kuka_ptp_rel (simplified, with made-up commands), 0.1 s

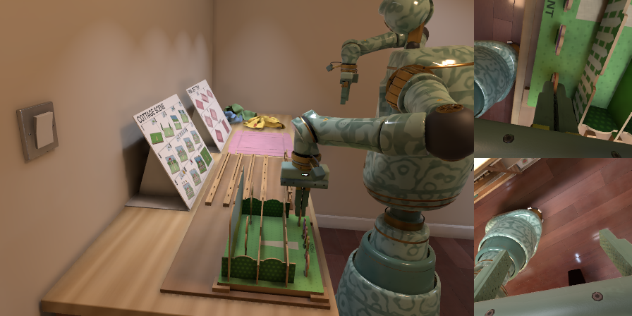R joints 31 120 -19 138 -92 89 -173, 283 -384 231, -1 0 -100, 0 -100 0, 110. L joints 115 104 -123 132 105 -96 -14, 282 432 64, 0 0 -100, 96 29 0, 2. Torso joints 319. Base. Camera 143 1210 461, 35 -88 -32, -92 -39 3

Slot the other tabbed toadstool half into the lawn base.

L: PTP_REL {A1 0.01, A2 -0.06, A3 0.05, A4 -0.02, A5 0.03, A6 -0.07, A7 0.09}
L: GRIP(17.1)
